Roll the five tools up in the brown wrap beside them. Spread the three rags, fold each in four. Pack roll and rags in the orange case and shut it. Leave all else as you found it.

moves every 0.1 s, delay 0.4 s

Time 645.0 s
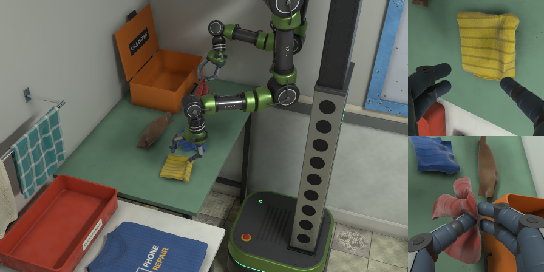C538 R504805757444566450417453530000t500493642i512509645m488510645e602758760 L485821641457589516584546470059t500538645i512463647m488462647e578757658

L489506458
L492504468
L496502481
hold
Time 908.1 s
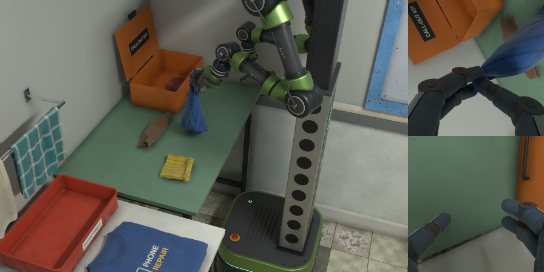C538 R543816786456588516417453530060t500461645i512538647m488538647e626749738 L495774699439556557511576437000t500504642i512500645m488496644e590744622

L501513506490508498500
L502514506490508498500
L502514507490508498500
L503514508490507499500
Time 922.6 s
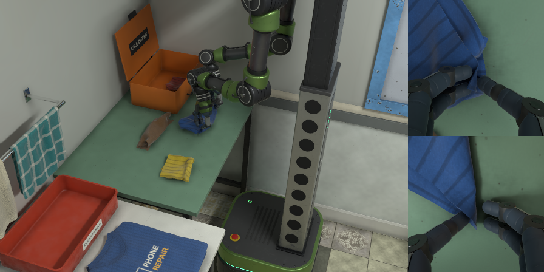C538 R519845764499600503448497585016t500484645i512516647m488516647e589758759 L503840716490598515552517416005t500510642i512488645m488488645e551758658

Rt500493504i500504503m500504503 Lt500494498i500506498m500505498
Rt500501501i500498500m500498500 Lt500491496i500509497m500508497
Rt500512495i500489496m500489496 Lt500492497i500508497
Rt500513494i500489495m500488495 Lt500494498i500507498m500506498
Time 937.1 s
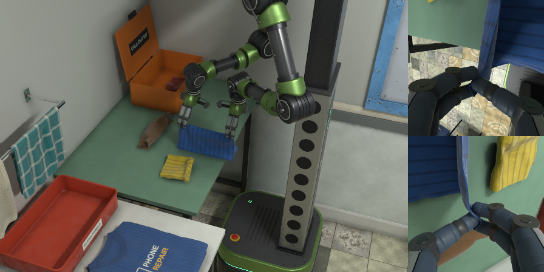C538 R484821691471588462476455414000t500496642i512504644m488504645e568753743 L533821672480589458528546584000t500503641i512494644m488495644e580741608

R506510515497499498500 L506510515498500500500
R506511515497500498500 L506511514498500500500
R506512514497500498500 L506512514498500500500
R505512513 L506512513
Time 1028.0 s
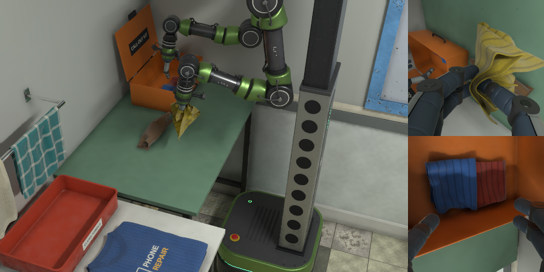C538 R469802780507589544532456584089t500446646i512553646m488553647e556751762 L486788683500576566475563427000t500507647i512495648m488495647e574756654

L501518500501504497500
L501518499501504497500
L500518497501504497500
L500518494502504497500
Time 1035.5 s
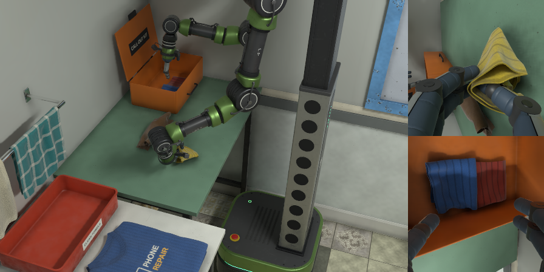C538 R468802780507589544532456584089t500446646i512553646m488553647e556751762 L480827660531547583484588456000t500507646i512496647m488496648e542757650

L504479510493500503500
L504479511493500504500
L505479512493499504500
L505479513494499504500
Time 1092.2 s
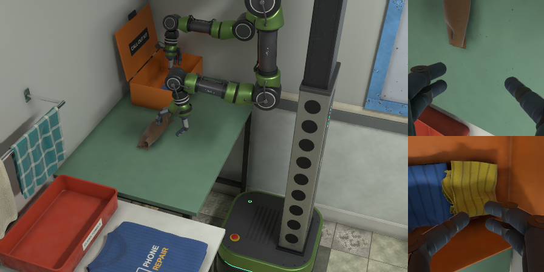C538 R472815804513593534532464587019t500483644i512518646m488518646e552748772 L471811673459590515584544469069t500544646i512457647m488457647e564757653

R503515505491500503500
R503515504492500503500
R502515503493500503500
R503514502494500503500
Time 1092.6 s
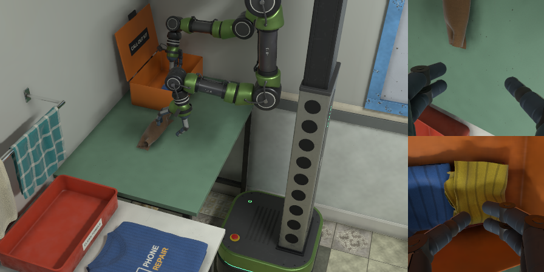C538 R472821806509597523533475591016t500484645i512517646m488517646e552747775 L471811673459590515584544469069t500544646i512457647m488457647e564757653

R503514501495500502500
R504513500496500502500
R504512500496500502500
R504511499
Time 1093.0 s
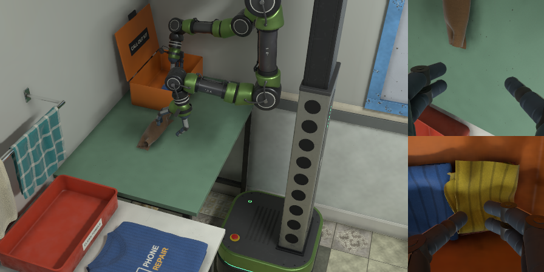C538 R473827807505599513534486593020t500481646i512518647m488518647e551746779 L471811673459590515584544469069t500544646i512457647m488457647e564757653

R504510499497500501500
R504508499
R504506499
R504505498
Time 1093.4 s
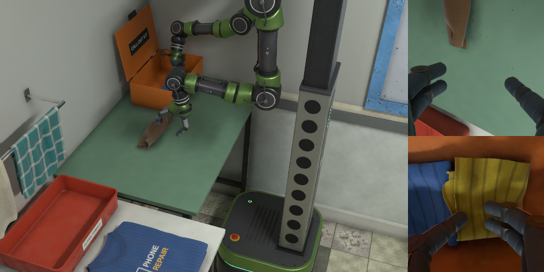C538 R474832807503600508534492593020t500481646i512518647m488518647e550745781 L471811673459590515584544469069t500544646i512457647m488457647e564757653

R504504498
R505504498
R505504498
R506503498
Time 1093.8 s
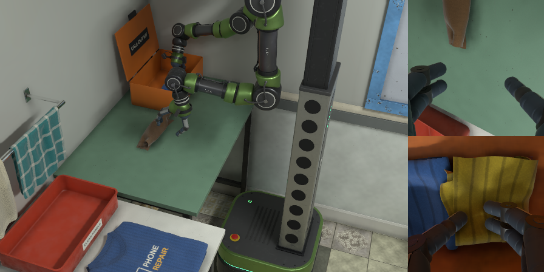C538 R475835807502600506534493594020t500481646i512518647m488518647e550744782 L471811673459590515584544469069t500544646i512457647m488457647e564757653

R506502498
R506501498
R506500498
R507500497
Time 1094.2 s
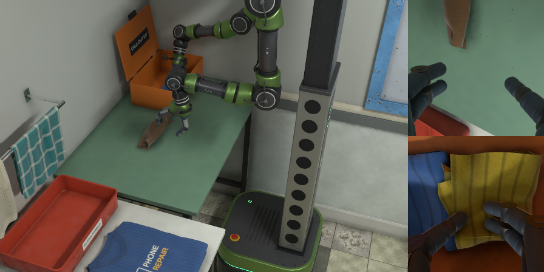C538 R476836806502600506534493594020t500481646i512518647m488518647e550745781 L471811673459590515584544469069t500544646i512457647m488457647e564757653

R507500497
R506500498
R506499498
hold
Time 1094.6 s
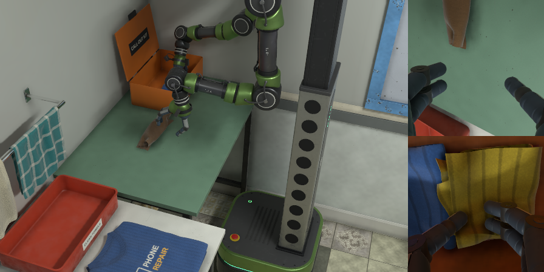C538 R478837806502600506534493594020t500481646i512518647m488518647e552746781 L471811673459590515584544469069t500544646i512457647m488457647e564757653

hold
hold
hold
R500494499501500500500
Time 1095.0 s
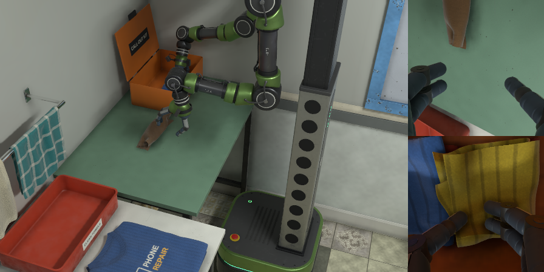C538 R480837805502600506535493594020t500481646i512518647m488518647e555747779 L471811673459590515584544469069t500544646i512457647m488457647e564757653

R500488499502500499500
R500483498503500499500
R500480498504500499500
R500479497505500499500
R499477497506500498500
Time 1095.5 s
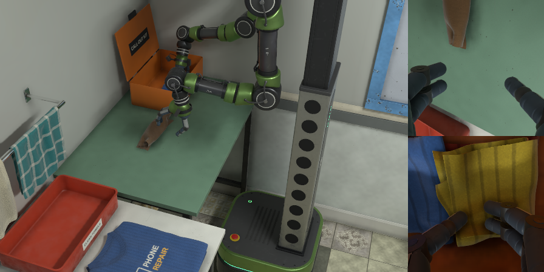C538 R480836805503600507534493594020t500481646i512518647m488518647e555748779 L471811673459590515584544469069t500544646i512457647m488457647e564757653

R498476497507500497500
R497476496507500497500
R497476494508500497500
R497475494509500497500
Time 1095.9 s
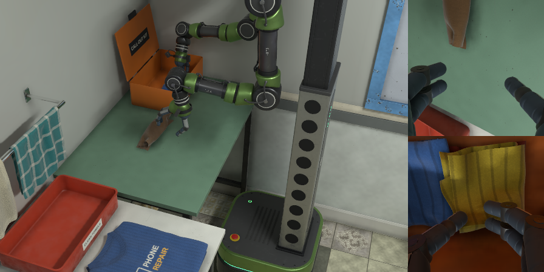C538 R480828804504599513534486593020t500481646i512518647m488518647e558750776 L471811673459590515584544469069t500544646i512457647m488457647e564757653

R497475494509500497500
R497475494509500497500
R498476493509499498500
R498477493509499499500
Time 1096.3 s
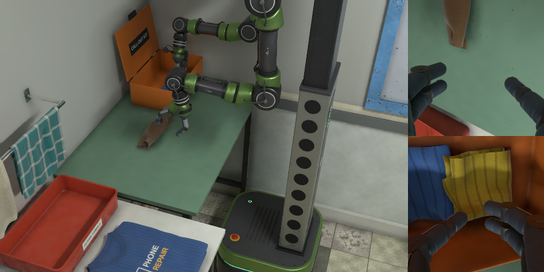C538 R478821803508597521534478591020t500481646i512518647m488518647e559750774 L471811673459590515584544469069t500544646i512457647m488457647e564757653

R498479493509499499500
R498480493509499500500
R499482494508498500500
R500484494507498500500
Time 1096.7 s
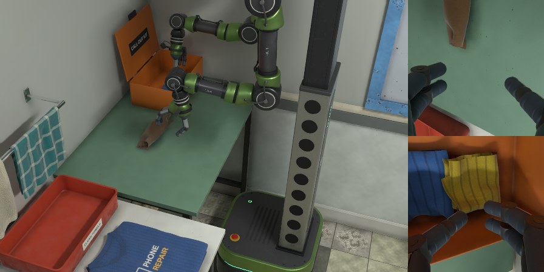C538 R477812801511594532532467589020t500481646i512518647m488518647e559751771 L471811673459590515584544469069t500544646i512457647m488457647e564757653

R500489496505499500500
hold
hold
hold
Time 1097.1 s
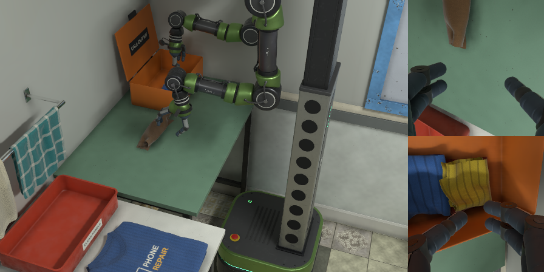C538 R476805799510590543530456585020t500481646i512518647m488518647e560751768 L471811673459590515584544469069t500544646i512457647m488457647e564757653

R505497495501496500500t500496500i500504500m500504500
R509495489502492501500t500488500i500512500m500512500
R513493484502489501500t500480500i500520500m500520500
R514493481503488500500t500479500i500521500m500521500
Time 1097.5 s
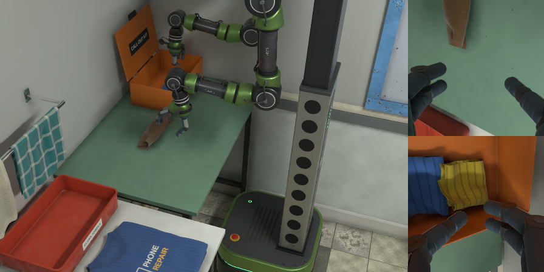C538 R476804798510589545530454584020t500481646i512518647m488518647e560752767 L471811673459590515584544469069t500544646i512457647m488457647e564757653

R514493480503487500500
R514494479503486500500
R514495478502486500500
R513496476502485500500
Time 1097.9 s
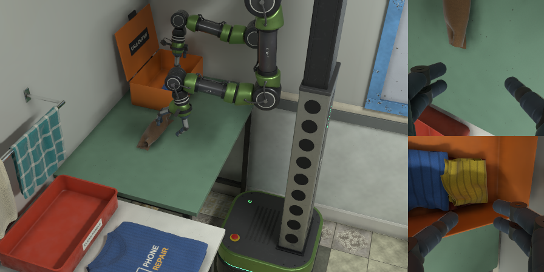C538 R479802795505588547522453585049t500466646i512532647m488532647e563753765 L471811673459590515584544469069t500544646i512457647m488457647e564757653

R512498475501485500500
R512500474501484499500
R511500474501483499500
R511501472501483499500
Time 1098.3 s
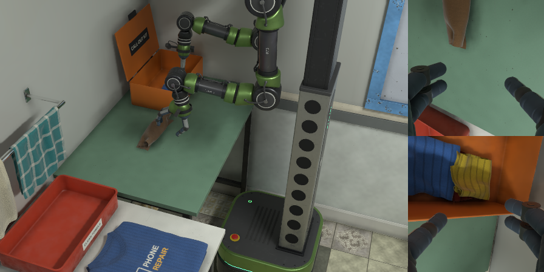C538 R483800787497586550508450586069t500456646i512542647m488542647e570755762 L471811673459590515584544469069t500544646i512457647m488457647e563757653

R510501471501483499500
R510502470500482498500
R509502470500482498500
R508503470500482498500
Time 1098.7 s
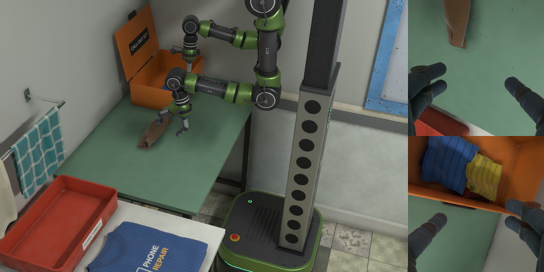C538 R486800778487586550490449585070t500456646i512543647m488543647e576756760 L471811673459590515584544469069t500544646i512457647m488457647e563757653

R507503470500482499500
R506503470500482499500
R506503470500482499500
R506503470500482498500
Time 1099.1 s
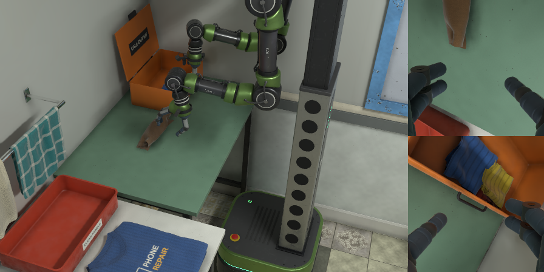C538 R489801767478586547471448580070t500456646i512543647m488543647e581757758 L471811673459590515584544469069t500544646i512457647m488457647e563757653

R505504471500482498500
R504505471499482498500
R503506472499483499500
R502506473499483499500
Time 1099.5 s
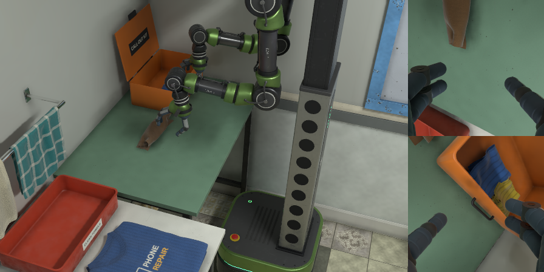C538 R491802756469586541453449572070t500456646i512543647m488543647e584757758 L471811673459590515584544469069t500544646i512457647m488457647e563757653

R502507474499484498500
R501508474499484498500
R501508475499485497500
R500508476499485497500
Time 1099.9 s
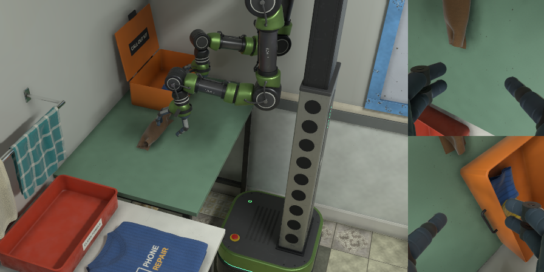C538 R492804746463587534437450560070t500456646i512543647m488543647e585757757 L471811673459590515584544469069t500544646i512457647m488457647e563757653

R500508478498486497500
R500508479498487498500
R500508480499488498500
R500507482499489498500
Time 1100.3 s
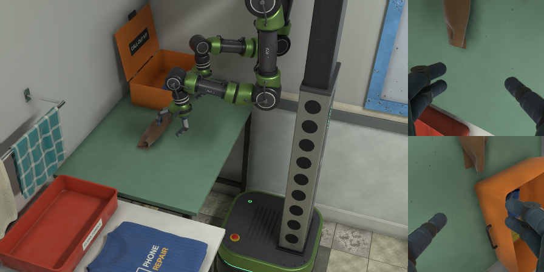C538 R491807735460588525424453545070t500456646i512543647m488543647e583757755 L471811673459590515584544469069t500544646i512457647m488457647e563757653

R500505488
hold
R500500499500499500500
hold
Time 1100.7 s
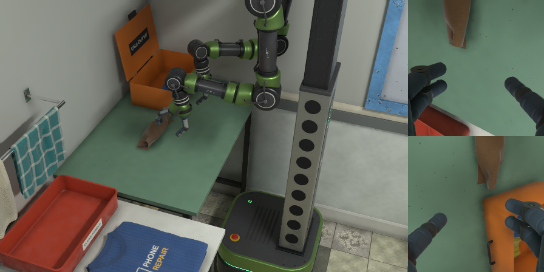C538 R491810728459589518418455535070t500456646i512543647m488543647e581757754 L471811673459590515584544469069t500544646i512457647m488457647e563757653

hold
B501500500
B507500500
R501500500 B519500500
B532500500
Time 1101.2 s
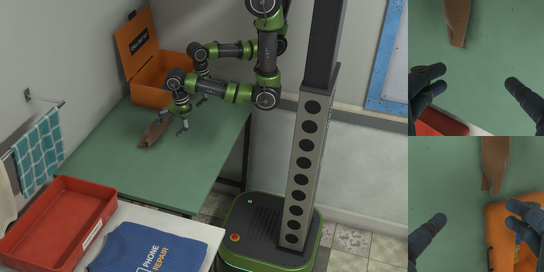C538 R490811726459590515416456531070t500456646i512543647m488543647e579757754 L471811673459590515584544469069t500544646i512457647m488457647e563757653

B542500501
B548500501
B550500501
B547500500
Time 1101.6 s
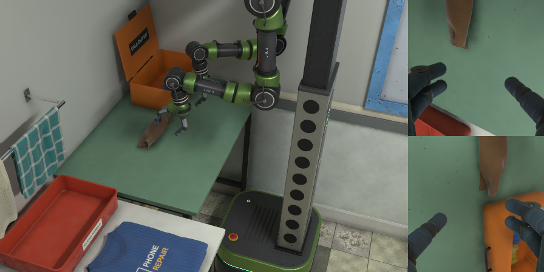C538 R488810727459590516416456531070t500456646i512543647m488543647e576757755 L469811674458590516584544469069t500544646i512457647m488457647e560757654

B539500500
B528500500
B514500501
hold
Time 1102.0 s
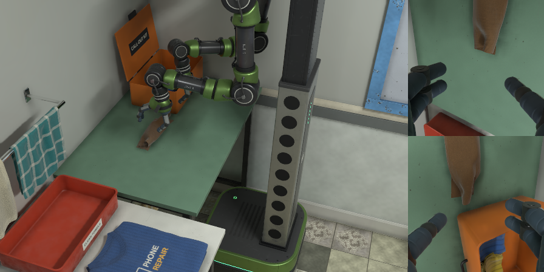C538 R465811735459590515415457531070t500456646i512543647m488543647e552757763 L445811682459590515584544469069t500544646i512457647m488457647e537757663

hold
hold
R499500501
hold
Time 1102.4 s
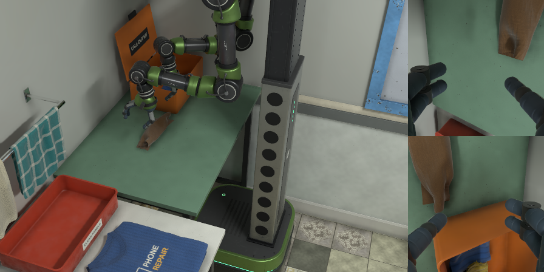C538 R455811739459590515415457531070t500456646i512543647m488543647e545757766 L436811685459590515585543469069t500544646i512457647m488457647e530757666

hold
hold
hold
hold
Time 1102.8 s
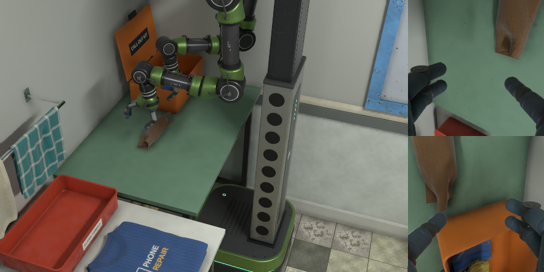C538 R458811738459590515416456531070t500456646i512543647m488543647e546757766 L438811684459590515584544469069t500544646i512457647m488457647e530757665

hold
hold
hold
R501504500499500499500 L501503501499500499500t500503500i500497500m500497500
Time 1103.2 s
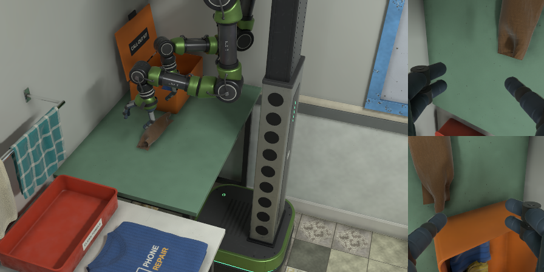C538 R456811738459590515416456531070t500456646i512543647m488543647e545757766 L437811685459590515584544469069t500544646i512457647m488457647e530757666

R503507499499500498500 L503507502499500498500
R504510499499500497500 L505510503499500497500
R504512499499500496500 L505512503499500496500
R504514499498500496500 L505513503498500496500t500501500
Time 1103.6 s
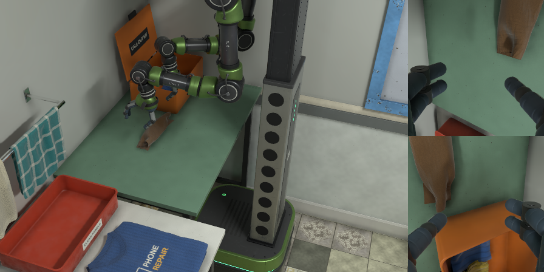C538 R457811738459590515416456531070t500456646i512543647m488543647e545757766 L437811685459590515584544469070t500544646i512457647m488457647e530757666

R504514499498500495500 L504514503498500496500
R504515499498500495500 L504515503498500495500
R504516499498500495500 L504515503498500495500
R503516499498500495500 L504516503498500494500
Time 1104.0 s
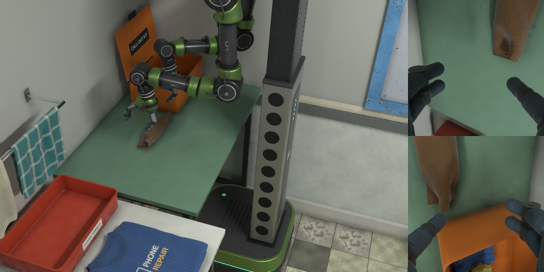C538 R457814738462591514414459531070t500456646i512543647m488543647e544757766 L438814686462591514586541469075t500546646i512454647m488455647e529757666

R503517499498500495500 L504516503498500494500
R503517500498500494500 L504517503498500494500
R504518500498500494500 L504517503498500494500
R504517500497500494500 L504517503498500494500
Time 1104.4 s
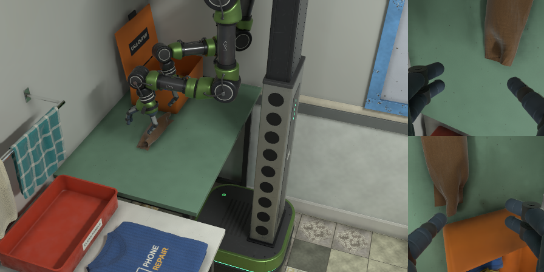C538 R459821737468594512412466532070t500456646i512543647m488543647e542756765 L439821687468594511588534467075t500547646i512454647m488455647e525758666

R504517500497500494500 L504517503498500494500
R504517500497500493500 L503517503498500494500
R503517500498500493500 L503518503498500493500
R502517501498500494500 L502517502498500493500
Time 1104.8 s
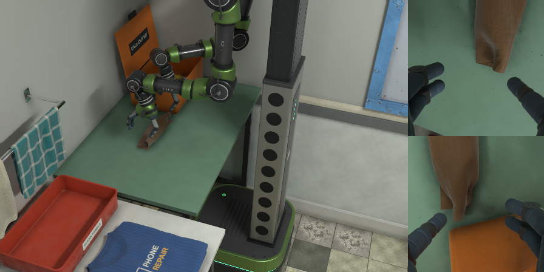C538 R459826737474596510410473533070t500456646i512543647m488543647e539756765 L440826687474596509590527467075t500547646i512454647m488455647e522758667

R502517501498500494500 L501517501498500494500
R501516501498500494500 L501516501498500494500
R501515501498500494500 L501515501498500494500
R500514500498500495500 L501514501498500495500
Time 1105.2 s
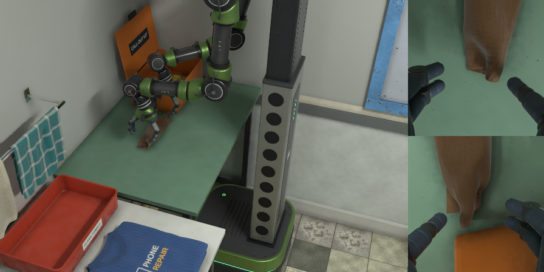C538 R461833737482598506408481534070t500456646i512543647m488543647e535754764 L442833688482598506592519466075t500547646i512454647m488455647e517758668

R501514500498500495500 L501514500498500495500
R501513500498500495500 L501512500498500496500
R501511500498500496500 L501510500498500496500
R501507501 L501506500
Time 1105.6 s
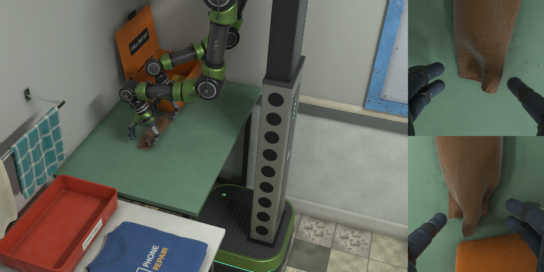C538 R461839737490599504407489534070t500456646i512543647m488543647e529753763 L442839689490599504593511466075t500547646i512454647m488455647e511757670

L501503500
hold
Rt500501500
hold
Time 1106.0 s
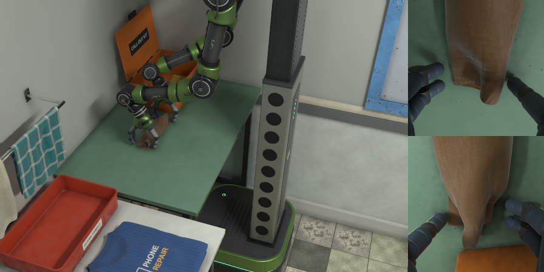C538 R461844737496600501406496534070t500456646i512543647m488543647e522750762 L442844689496600501594504466075t500547646i512454647m488455647e505756672

Ri500499500m500499500 Lt500499500i500501500m500501500
R501501500500500499500t500501500 L500500501500500499500
R501501501500500498500t500504500i500496500m500496500 L500501501500500498500t500496500i500504500m500504500
R501501501t500501500i500499500m500499500 Lt500495500i500505500m500505500
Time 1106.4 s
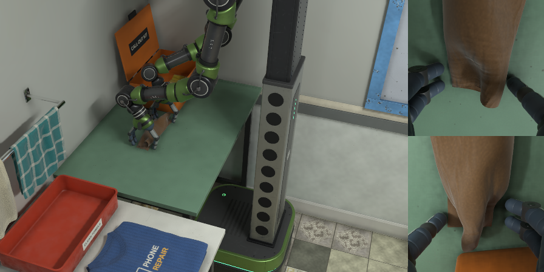C538 R461844737497600501406497535070t500456646i512543647m488543647e521750762 L442845689497600501594503466075t500547646i512454647m488455647e505756672

Rt500508500i500494500m500494500 Lt500495500i500505500m500505500
R501501500500500500500t500518497i500487498m500487498 Lt500495500i500505500m500504500
Rt500528494i500480497m500480497 Lt500497500i500502500m500502500
R501500500t500497500i500503500m500503500 Lt500488499i500508499m500509499
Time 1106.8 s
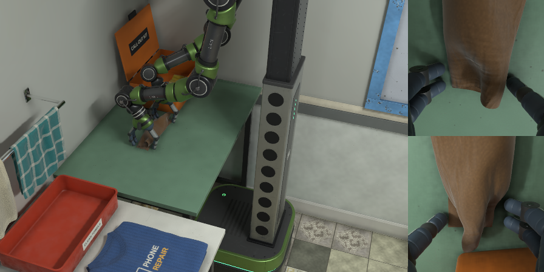C538 R461845737499600501406499535067t500457646i512541647m488541647e520749761 L442845689498600501594502466072t500545646i512456647m488457647e503756672

Lt500479497i500515498m500515498
Rt500485503 Lt500479495i500516497m500516497
Rt500493501 Lt500507501i500495501m500494501
Rt500496501
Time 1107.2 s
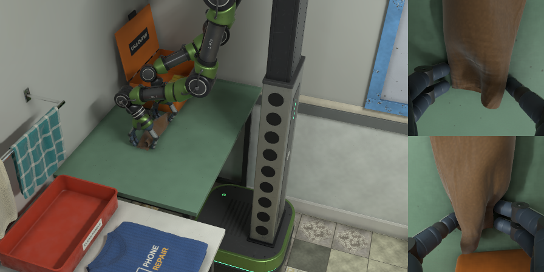C538 R461845737499600500406499535032t500477642i512526645m488526645e519749761 L442845689499600501594501466063t500542645i512461647m488461647e503756672

Rt500496500
Rt500497500 Lt500508501
Lt500506501i500498500
hold
